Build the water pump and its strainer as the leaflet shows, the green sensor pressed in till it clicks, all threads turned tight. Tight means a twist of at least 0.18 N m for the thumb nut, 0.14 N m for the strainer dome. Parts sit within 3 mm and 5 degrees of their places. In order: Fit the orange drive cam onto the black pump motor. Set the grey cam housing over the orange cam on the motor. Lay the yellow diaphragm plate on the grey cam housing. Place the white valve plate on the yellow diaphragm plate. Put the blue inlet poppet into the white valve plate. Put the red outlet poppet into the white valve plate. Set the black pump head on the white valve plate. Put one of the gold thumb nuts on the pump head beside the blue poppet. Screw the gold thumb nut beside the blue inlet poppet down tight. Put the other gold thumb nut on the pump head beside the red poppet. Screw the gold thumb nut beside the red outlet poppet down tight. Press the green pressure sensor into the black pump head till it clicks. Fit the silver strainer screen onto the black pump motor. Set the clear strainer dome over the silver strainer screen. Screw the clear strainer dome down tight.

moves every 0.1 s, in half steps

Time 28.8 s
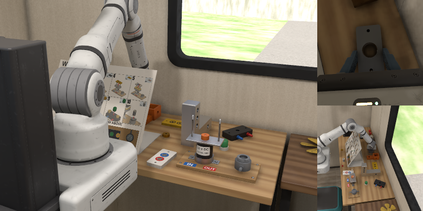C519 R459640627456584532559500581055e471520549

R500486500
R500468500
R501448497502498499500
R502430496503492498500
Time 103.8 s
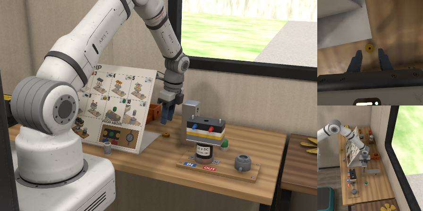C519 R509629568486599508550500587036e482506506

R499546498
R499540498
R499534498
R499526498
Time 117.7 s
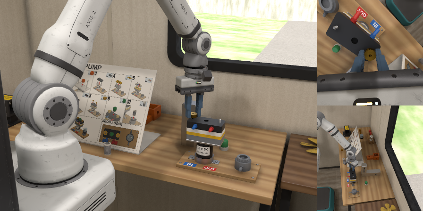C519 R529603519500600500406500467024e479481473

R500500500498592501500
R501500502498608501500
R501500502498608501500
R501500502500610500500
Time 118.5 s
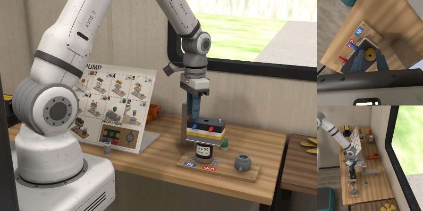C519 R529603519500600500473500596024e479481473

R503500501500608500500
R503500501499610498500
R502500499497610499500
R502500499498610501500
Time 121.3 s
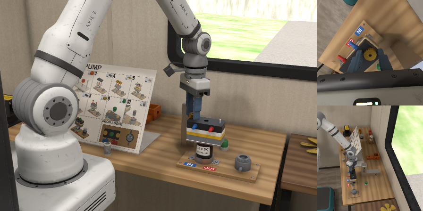C519 R529603519500600500449500586034e479481473

R500500500502382499500
R500500500502382499500
R500498500500382500500
R502498499500382500500
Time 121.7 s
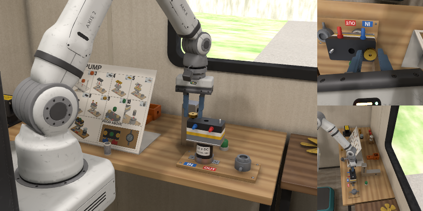C519 R529603519500600500401500515034e479481473

R500500500500382500500
R499500498500382500500
R500500500500382500500
R500500500500382500500
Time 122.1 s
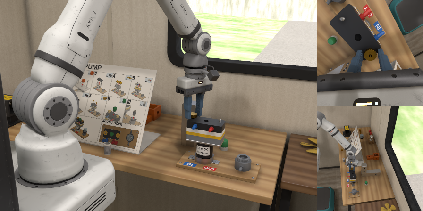C519 R529603519500600500426500432034e479481473

R500500500502382499500
R500500500503382501500
R500498500501382502500
R500498500500382500500
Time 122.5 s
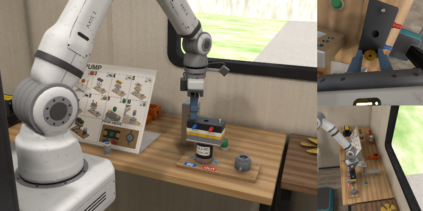C519 R529603519500600500506500400034e479481473

R499500498500390500481
R499500498500432500500
R500500500500476500500
hold
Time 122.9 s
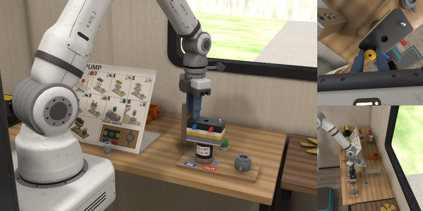C519 R529603519500600500546500411025e479481473

hold
hold
R500500500500550500500
R500500500500598500500
R500500500500616500500
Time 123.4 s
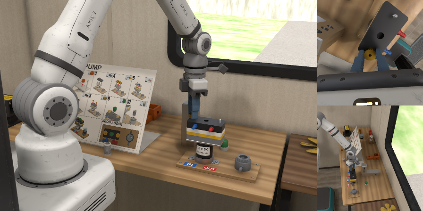C519 R529603519500600500512500401025e479481473

R500500500499618498500
R500500500499618498500
R500500500500618500500
R500500500498618501500
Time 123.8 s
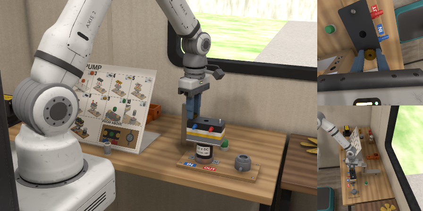C519 R529603519500600500430500428025e479481473

R500500500498618501500
R500500500500618500500
R500500500500618500500
R500500500498618501500
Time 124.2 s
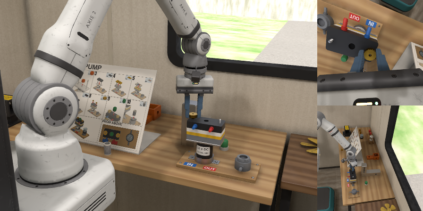C519 R529603519500600500400500509025e479481473

R500500500498618501500
R500500500500618500500
R500500500500620500500
R500500500500620500500
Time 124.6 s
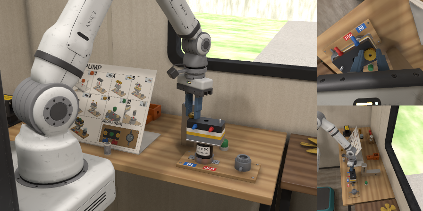C519 R529603519500600500444500583025e479481473

R502500499500618500500
R502500499500618500500
R502500499500618500500
R502500499500618500500
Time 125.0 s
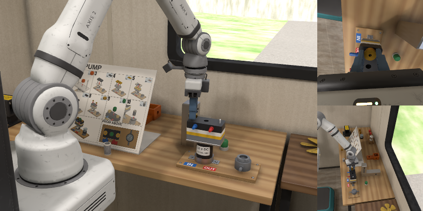C519 R529604519500600500530500595025e479481473

R502500499498618501500
R502500499498618501500
R502500499497618499500
R500500500497618499500
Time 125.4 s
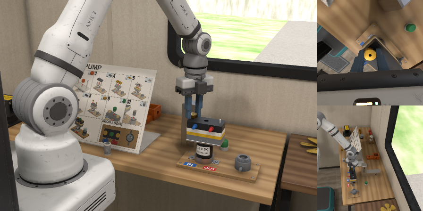C519 R529604519500600500593500537025e479481473

R500500500500618500500
R500500500500618500500
R500500500500610500510
R500500500500568500509
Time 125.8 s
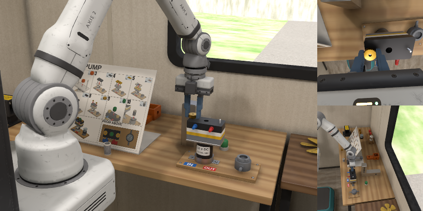C519 R529604519500600500588500453028e479481473

R502500499498524501500
hold
R500500500500492500500
R497500499502450499500
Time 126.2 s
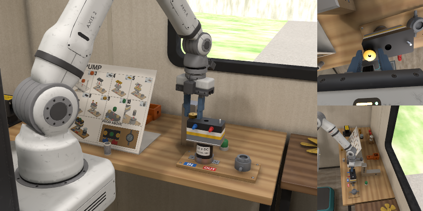C519 R529604519500600500584500446034e479481473

R497498499500406500500
R500498500500386500500
R501500502500382500500
R500500500500382500500
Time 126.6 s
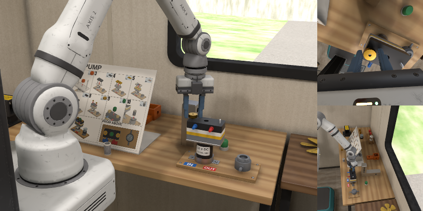C519 R529604519500600500598500521034e479481473

R500500500501382502500
R500500500501382502500
R500500500500382500500
R499500498502382499500
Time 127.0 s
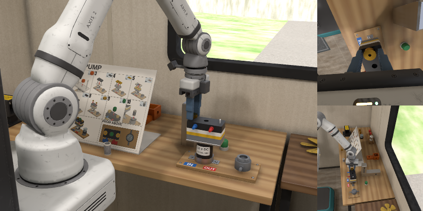C519 R529604519500600500545500589034e479481474

R499498498501382502500
R502498499500382500500
R501500502500382500500
R498500501500382500500
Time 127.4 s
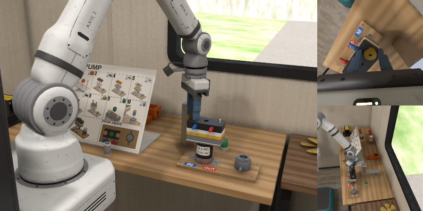C519 R529604519500600500459500591034e479481473

R500500500500382500500
R502500499500382500500
R500500500501382502500
R499500498501382502500
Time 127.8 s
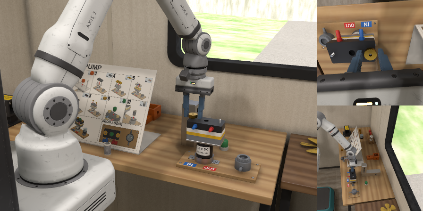C519 R529604519500600500403500525034e479481473

R499500498500382500500
R500498500502382499500
R500498500502382499500
R500500500500382500500
